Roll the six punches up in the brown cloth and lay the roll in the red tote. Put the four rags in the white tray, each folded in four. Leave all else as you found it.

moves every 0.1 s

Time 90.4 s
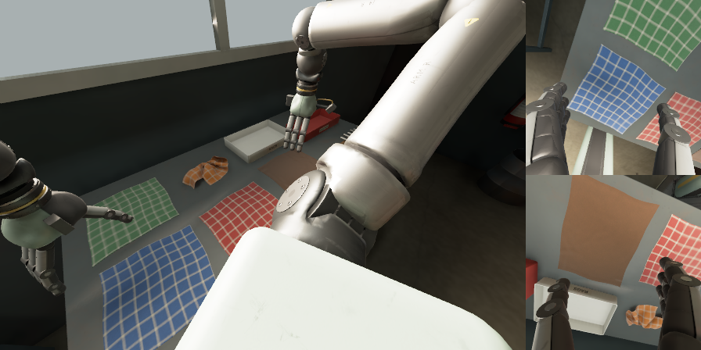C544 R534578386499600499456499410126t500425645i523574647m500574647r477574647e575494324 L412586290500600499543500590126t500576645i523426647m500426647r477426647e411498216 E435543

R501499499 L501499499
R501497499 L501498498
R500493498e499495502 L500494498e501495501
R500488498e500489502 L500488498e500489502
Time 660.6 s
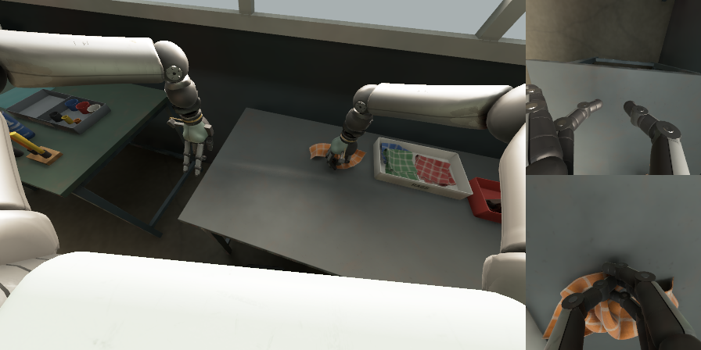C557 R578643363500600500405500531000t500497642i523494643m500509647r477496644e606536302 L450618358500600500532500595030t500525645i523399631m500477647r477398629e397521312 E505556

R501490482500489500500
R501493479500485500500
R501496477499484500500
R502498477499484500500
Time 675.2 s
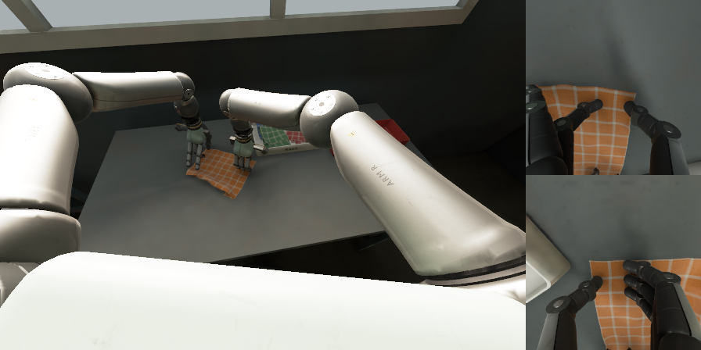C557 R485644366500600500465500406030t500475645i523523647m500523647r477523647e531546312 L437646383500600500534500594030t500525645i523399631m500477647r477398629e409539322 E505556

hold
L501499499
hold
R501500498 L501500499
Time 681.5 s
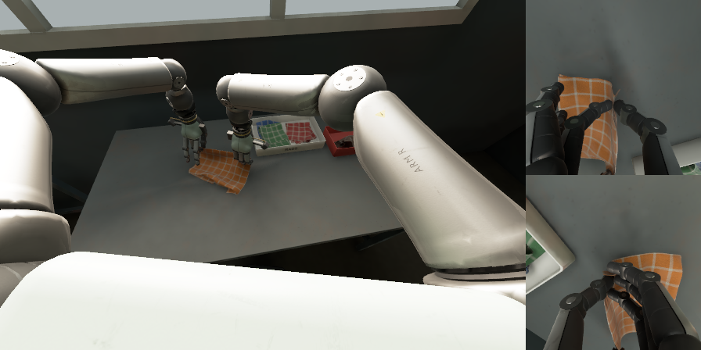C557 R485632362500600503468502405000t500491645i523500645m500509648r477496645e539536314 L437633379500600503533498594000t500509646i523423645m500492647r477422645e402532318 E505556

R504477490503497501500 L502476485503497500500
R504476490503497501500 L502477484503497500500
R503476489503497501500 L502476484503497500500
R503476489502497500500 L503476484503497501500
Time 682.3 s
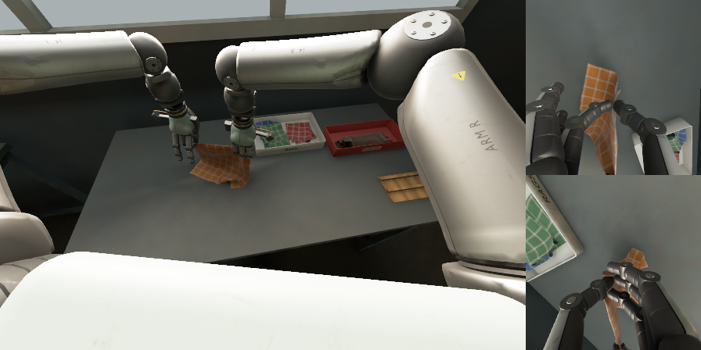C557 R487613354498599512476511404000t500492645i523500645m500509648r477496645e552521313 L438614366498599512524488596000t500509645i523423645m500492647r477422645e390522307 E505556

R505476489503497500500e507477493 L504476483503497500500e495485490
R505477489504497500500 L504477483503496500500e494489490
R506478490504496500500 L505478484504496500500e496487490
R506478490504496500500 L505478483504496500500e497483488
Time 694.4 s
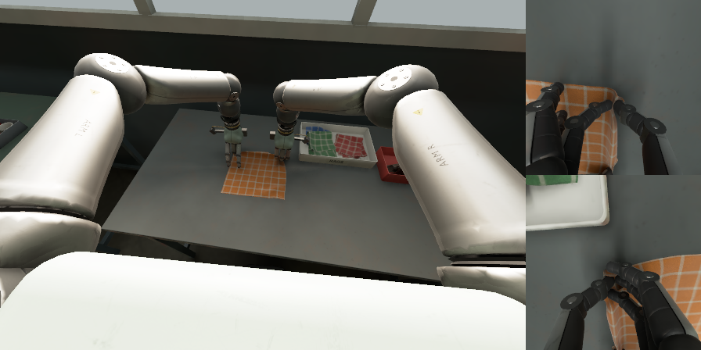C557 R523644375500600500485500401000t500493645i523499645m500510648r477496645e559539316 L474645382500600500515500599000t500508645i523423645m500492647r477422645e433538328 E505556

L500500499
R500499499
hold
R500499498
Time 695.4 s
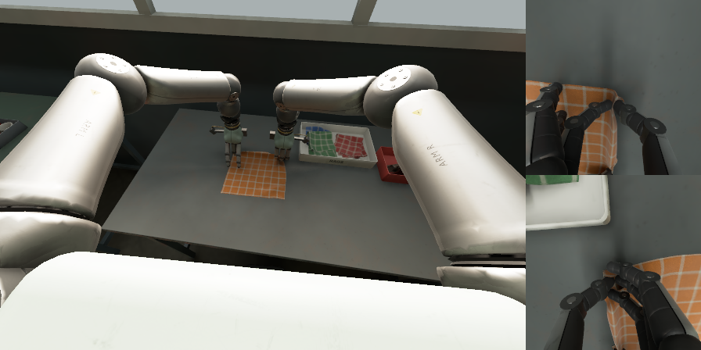C557 R523644375500600500485500401000t500492644i523502645m500510648r477498645e559539316 L473645383500600500515500599000t500509645i523419644m500491647r477419644e434538328 E505556

Rt500483501i500519502m500513499r500524502 L501498500t500516500i500479485m500486500r500483490
R500498499t500484501i500516501r500519501 Lt500516500m500484501r500487491
R500498499t500491500i500509500 L500499500t500510500i500490492m500491500r500490492
R501498500t500496500r500505500 L500498501t500504500i500496497m500497500
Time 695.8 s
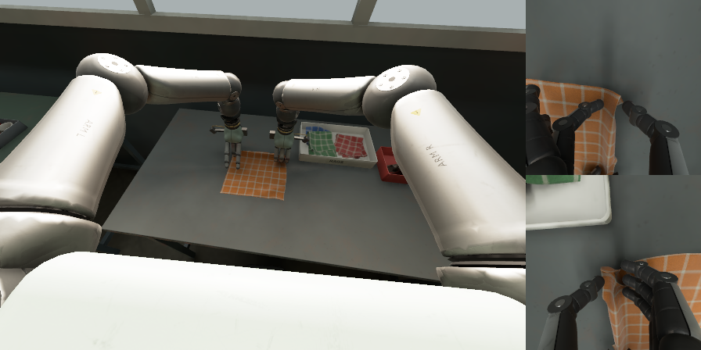C557 R523644376500600500485500401027t500477645i523521647m500522647r477521647e558539316 L474645383500600500515500599029t500524645i523399630m500477647r477401633e434538328 E505556

R501499500e497509500 Li500498499
R501499500 L501498500
L501499500
R501498500 L500498500
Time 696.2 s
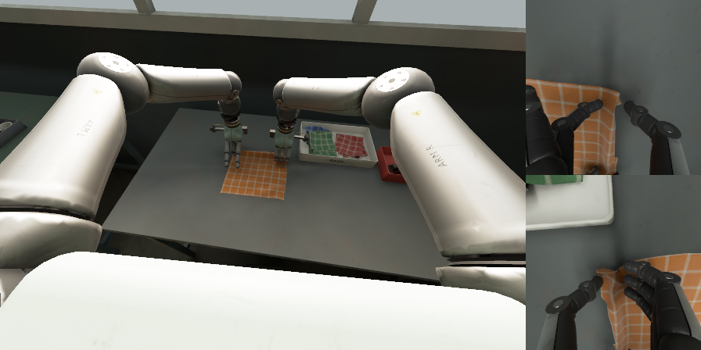C557 R523643376500600500485500401029t500476645i523523647m500523647r477523647e559540316 L474644384500600500514500599030t500525645i523397629m500477647r477397629e435538328 E505556

L500499499
hold
L501499499
hold
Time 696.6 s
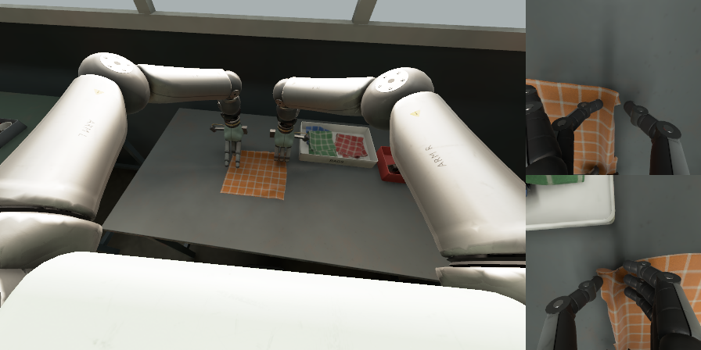C557 R523643377500600500485500401029t500476645i523523647m500523647r477523647e558540316 L474644384500600500514500599030t500525645i523397629m500477647r477397629e435538328 E505556

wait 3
R500498498
L500498498
R501498498
hold
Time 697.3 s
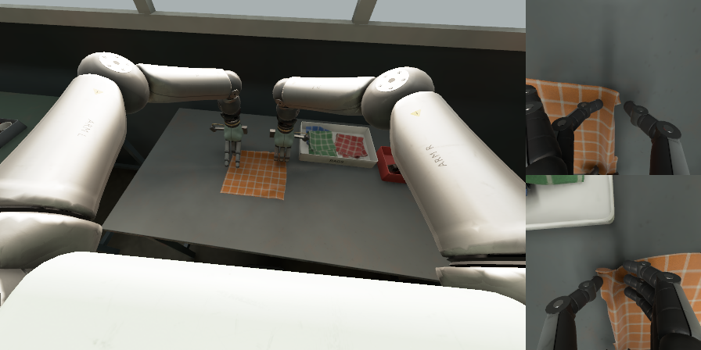C557 R523643376500600500485500401029t500476645i523523647m500523647r477523647e559539316 L474644384500600500515500599030t500525645i523397629m500477647r477397629e435538328 E505556

hold
hold
hold
R500490498 L500491497
R500481496 L500481495
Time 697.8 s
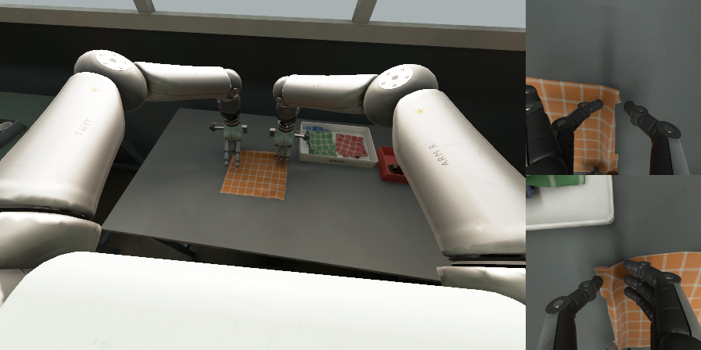C557 R523640376500600500485500401029t500476645i523523647m500523647r477523647e559538316 L474641384500600500515500599030t500525645i523397629m500477647r477397629e434537328 E505556

R501476491 L499475491
R501476484 L498475485
R501480478 L497481478e486485496
R501487473 L495488473e482487495
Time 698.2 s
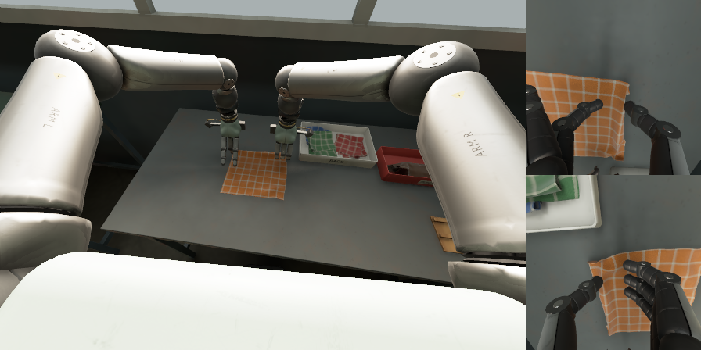C557 R523632369500600501485501401029t500476645i523523647m500523647r477523647e566531315 L472633377500600500515500599030t500525645i523397629m500477647r477397629e428530326 E505556

R501491470 L494491470
R500492469 L495492470
R500492469 L495492469
R501492471 L495493470
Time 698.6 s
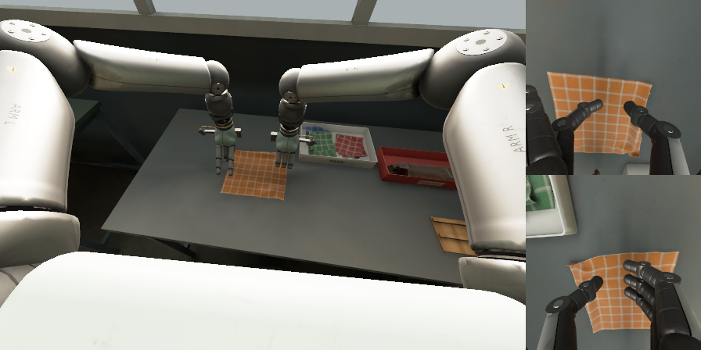C557 R523629358500600501485501401029t500476645i523523647m500523647r477523647e575527313 L470630366500600501515499599030t500525645i523397629m500477647r477397629e417526323 E505556

R501493476 L496494476
R501496482 L498495482
R500498490 L499497491
hold
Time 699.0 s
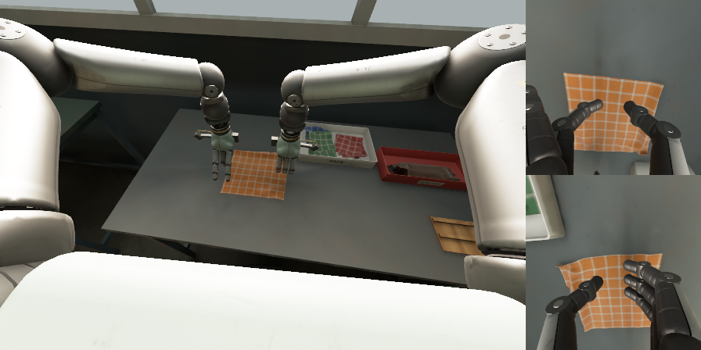C557 R523628351500600501485501401029t500476645i523523647m500523647r477523647e579525312 L469628359500600501515499599030t500525645i523397629m500477647r477397629e412525322 E505556

hold
L501499498
R500500499 L501500498
R500505500 L500505500
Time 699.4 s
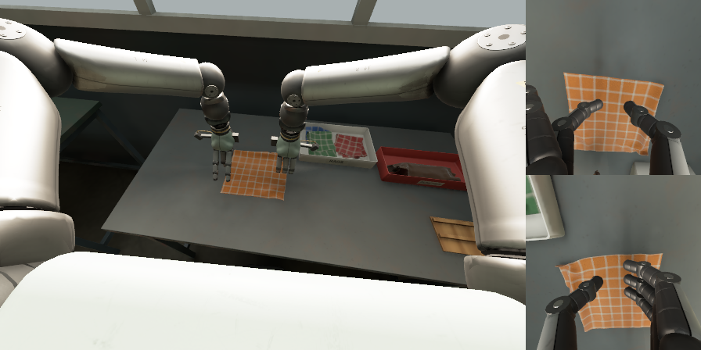C557 R523628351500600500485500401029t500476645i523523647m500523647r477523647e579525312 L469629359500600500515500599030t500525645i523397629m500477647r477397629e412525321 E505556

R500512502 L500512503
R500516504 L500516505
R500516504 L500516506
R501514503 L500514504
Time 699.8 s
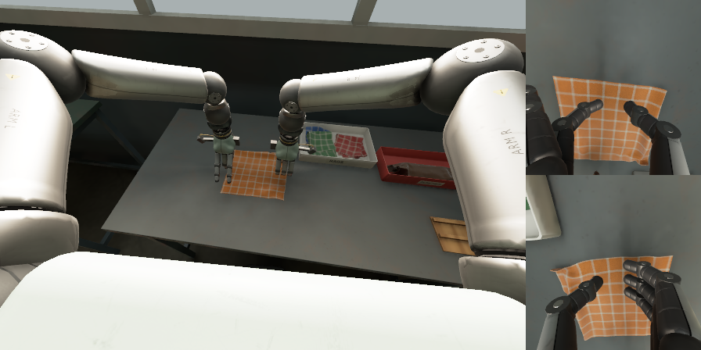C557 R523635352500600500485500401029t500476645i523523647m500523647r477523647e577529313 L468636361500600500515500599030t500525645i523397629m500477647r477397629e414529323 E505556

R500512502 L500511503
R500506501 L501506500
hold
hold
hold
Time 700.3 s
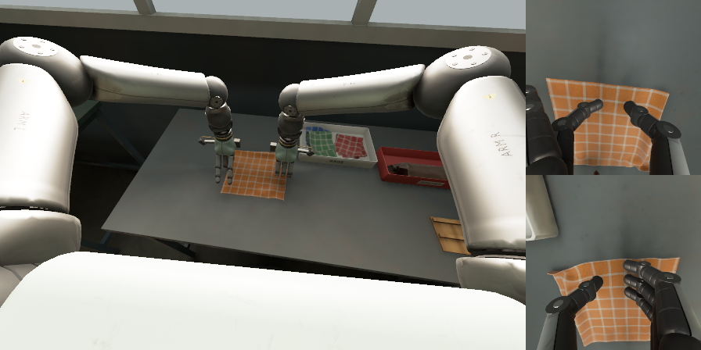C557 R523637353500600500485500401029t500476645i523523647m500523647r477523647e576532314 L469638361500600500515500599030t500525645i523397629m500477647r477397629e415531323 E505556

R500506499 L500507500
R500513499 L500515500
R501516499 L500517499
R501514499 L500514499e507507503
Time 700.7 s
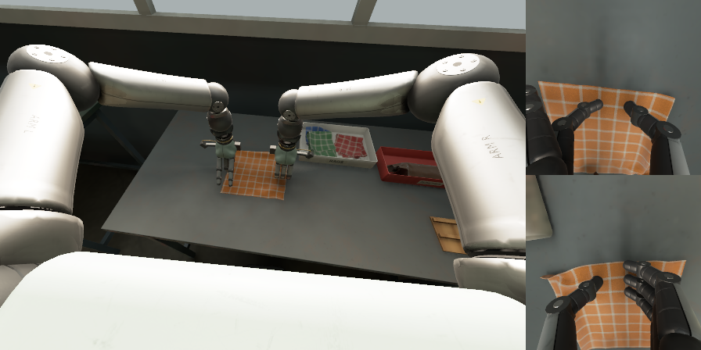C557 R523642353500600500485500401029t500476645i523523647m500523647r477523647e576535315 L468643362500600500515500599030t500525645i523397629m500477647r477397629e416534324 E505556

R501509498 L501508499
hold
hold
hold
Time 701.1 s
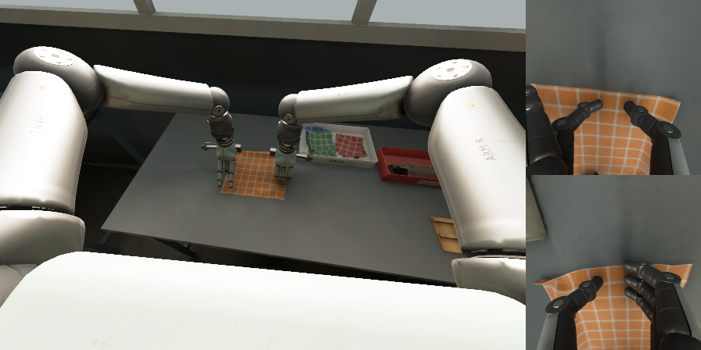C557 R523644353500600500485500401029t500476645i523523647m500523647r477523647e576536315 L469646362500600500515500599030t500525645i523397629m500477647r477397629e416535325 E505556

hold
R500501499 L500501499
R500504499 L500504499
R500505499 L500505499
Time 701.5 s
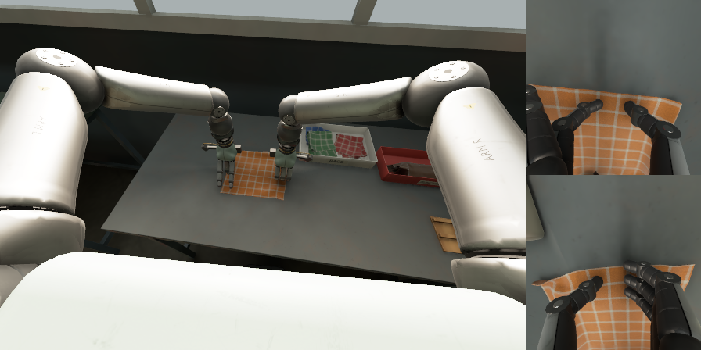C557 R523645353500600500485500401029t500476645i523523647m500523646r477523647e575537315 L468646362500600500515500599029t500524645i523397629m500477646r477397629e417535325 E505556

R501504499 L501504499
R501504499
Lm500499501
R501503499 L500503499
Rm500501501
Lm500498501
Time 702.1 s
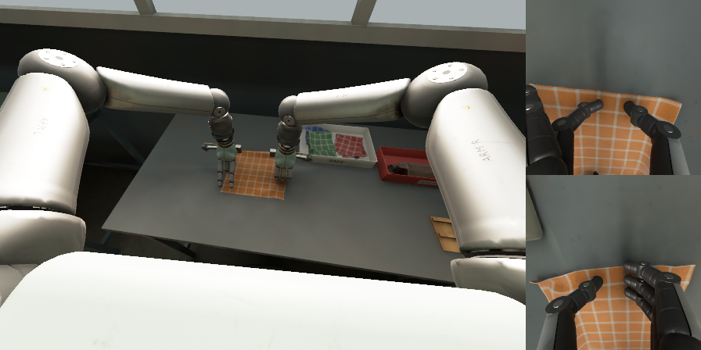C556 R523646354500600500485500401029t500475645i523523647m500522646r477523646e575537315 L469647362500600500515500599029t500524645i523397629m500478646r477397629e417536325 E505556

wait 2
Rt500503500i500497500m500498500r500497500 Lt500497500m500502501
R501502499t500504500i500495500m500496500r500496500 Lt500496500m500504500
Rr500496500 L500502498t500496500
Rt500504500i500495500m500496500r500496500 Lt500496500m500504500
Rt500504500i500495500m500497501r500496500 Lt500496501m500503501
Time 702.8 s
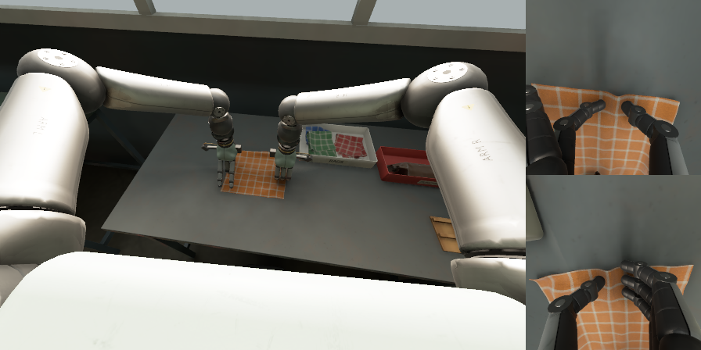C557 R523646354500600500485500401022t500479644i523518647m500519646r477519646e575537315 L469647362500600500515500599021t500520644i523397629m500481646r477397629e417535325 E505556

Rt500504501i500495500m500497501r500496501 L500502498t500496501m500503501
Rt500504501i500495500m500497501r500496501 Lt500496501m500503501
R500503499t500504500i500495500m500496500r500496500 Lt500495500m500504500
Rt500505500i500495500m500495500r500495500 L500503498t500495500m500504500
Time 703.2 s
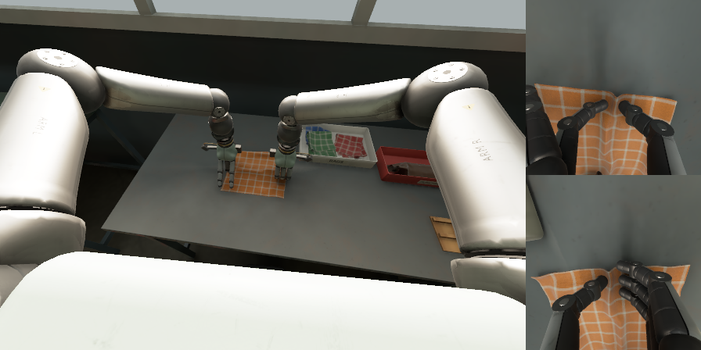C557 R522645354500600501485501401013t500483645i523513647m500515646r477514647e575537315 L469646362500600501515499599013t500516645i523397629m500485646r477397629e417535325 E505556

R501503499t500505500i500495500r500495500 Lt500495500m500504500
R501502498t500504500i500495500m500496500r500495500 Lt500495500m500504500
R501502498t500504500i500495500m500496500r500495500 Lt500496500m500504500
Rt500504500i500495500m500496500r500495500 Lt500496500m500504500
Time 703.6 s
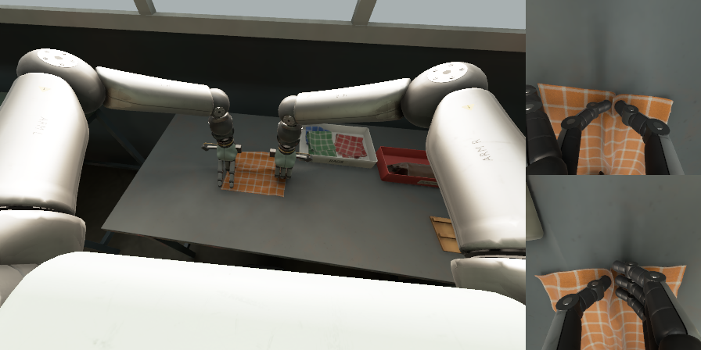C557 R522645354500600501485501401004t500488645i523508647m500510646r477509647e575537315 L469647362500600501515499599004t500511645i523397629m500489646r477397629e417535325 E505556

Rt500504501i500495500m500496501r500495500 Lt500496500
R501503499t500504500i500494500m500496500r500495500 Lt500500501m500504500
Rt500499500m500495500r500495500 Lt500498499m500503499
R501503498t500503498i500498499m500497499r500498499 Lt500494498i500502502m500509497r500503502
